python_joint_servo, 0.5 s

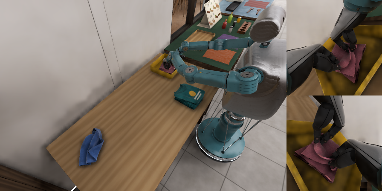R joints 73 12 -64 52 50 -51 18, 687 -72 834, 0 7 -100, 93 35 3, 0, tips 15 36 125, 22 51 126, 4 50 125. L joints 81 4 -76 47 55 -52 31, 677 6 853, -4 -8 -100, -95 30 2, 0, tips 16 -37 126, 23 -52 126, 4 -50 126. Torso joints 267. Base. Camera 126 972 1719, 45 -49 -75, -78 -62 -7
right.servo_j([1.274, 0.202, -1.114, 0.908, 0.877, -0.890, 0.312])
right.gripper.move(0.000)
right.move_thumb(0.015, 0.036, 0.125)
right.move_index(0.022, 0.051, 0.126)
right.move_middle(0.004, 0.050, 0.125)
left.servo_j([1.410, 0.066, -1.332, 0.822, 0.967, -0.906, 0.537])
left.gripper.move(0.000)
left.move_thumb(0.016, -0.037, 0.126)
left.move_index(0.023, -0.052, 0.126)
left.move_middle(0.004, -0.050, 0.126)
torso.move(0.267)
base.move(0.000, 0.000, 0.000)

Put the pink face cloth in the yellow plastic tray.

right.servo_j([1.288, 0.212, -1.106, 0.930, 0.892, -0.930, 0.313])
right.move_thumb(0.016, 0.054, 0.120)
right.move_index(0.021, 0.041, 0.122)
right.move_middle(0.004, 0.046, 0.123)
left.servo_j([1.410, 0.067, -1.332, 0.823, 0.967, -0.907, 0.537])
left.move_thumb(0.017, -0.054, 0.120)
left.move_index(0.020, -0.041, 0.122)
left.move_middle(0.005, -0.045, 0.123)
